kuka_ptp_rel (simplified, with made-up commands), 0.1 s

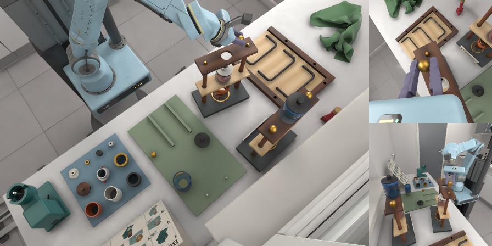R joints -75 24 -55 86 48 58 101, 512 414 349, 36 67 -65, 88 -47 0, 20. Torso joints 459. Base. Camera 853 -21 1055, -31 18 -93, 61 79 -5

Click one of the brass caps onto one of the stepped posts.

PTP_REL {A1 0.41, A2 0.98, A3 0.32, A4 -1.03, A5 0.37, A6 0.17, A7 0.35}
GRIP(0.0)
